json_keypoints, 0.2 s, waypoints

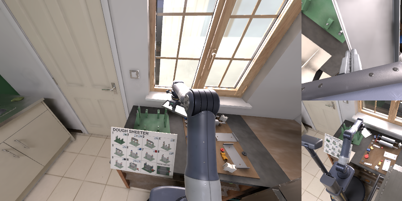R 632 41 239, -1 -1 -100, 86 -51 -1, 2. Base. Camera 28 163 798, 78 8 -61, 10 -99 0
{"arm": {"points": [633.3, 41.9, 359.3, 622.4, 46.9, 239.3, 641.8, 35.5, 239.2]}, "base": [0.0, 0.0, 0.000]}

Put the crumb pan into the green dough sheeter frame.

{"arm": {"points": [637.6, 105.4, 369.1, 627.2, 108.2, 249.2, 646.2, 102.0, 249.0]}, "base": [0.1, -0.1, 0.000]}
